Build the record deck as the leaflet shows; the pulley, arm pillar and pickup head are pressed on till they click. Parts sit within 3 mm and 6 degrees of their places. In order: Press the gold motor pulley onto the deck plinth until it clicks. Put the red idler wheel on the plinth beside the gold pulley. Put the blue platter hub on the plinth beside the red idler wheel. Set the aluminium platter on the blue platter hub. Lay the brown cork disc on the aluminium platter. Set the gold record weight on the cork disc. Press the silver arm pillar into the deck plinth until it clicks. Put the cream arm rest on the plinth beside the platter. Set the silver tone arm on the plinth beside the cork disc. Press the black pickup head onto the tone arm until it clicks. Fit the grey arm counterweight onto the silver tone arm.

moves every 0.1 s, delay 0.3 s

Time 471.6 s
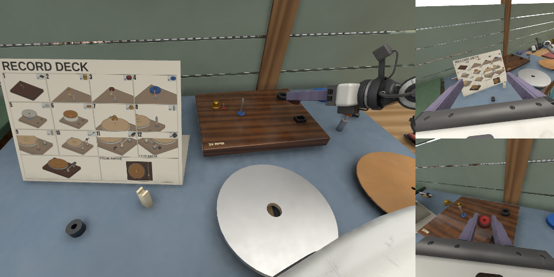C544 R559574380443546568582524552039e618579271 L410520260531535588595497467128e379570189 E474544

R452497513503485497500
R457499512503487497500
R458503513504488496500
R455509513506488495500
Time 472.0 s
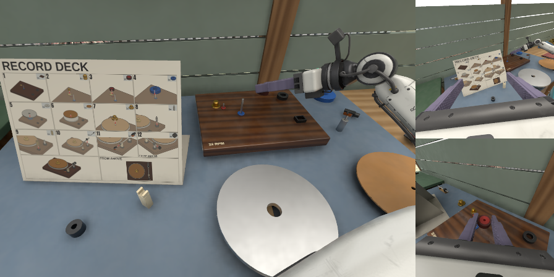C544 R536572386431547554568519571039e618566289 L410520260531535588595497468128e380570189 E474544

R457515510508490494500
R466521506508495495500
R479521503507498497500
R490516501
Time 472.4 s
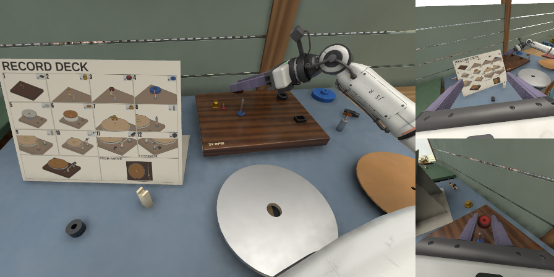C544 R518575391426549546556507583039e608567302 L410520260531535588595497468128e380570189 E474544

R496511500501500499500
hold
hold
hold
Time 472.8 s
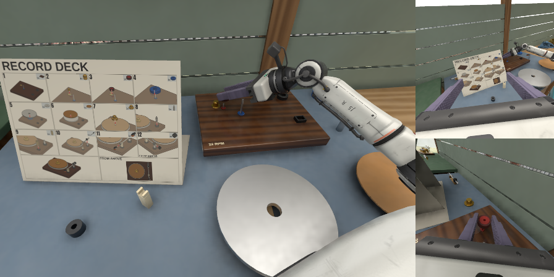C544 R512583392427549548555500584039e604571302 L410520260531535588595497467128e379570189 E474544

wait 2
R501504499
R502509499
R501509499
R500507500
